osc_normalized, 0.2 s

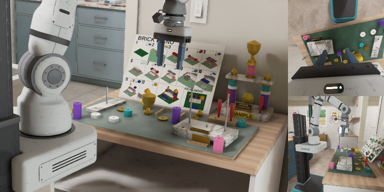R 463 -142 239, -8 -1 -100, -3 100 -1, 61. Base. Camera -815 -917 568, 79 54 -28, 57 -82 5

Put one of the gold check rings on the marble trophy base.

[0.077, 0.260, -0.110, 0.006, 0.106, 0.045, 0.07, -0.003, 0.000, 0.000]
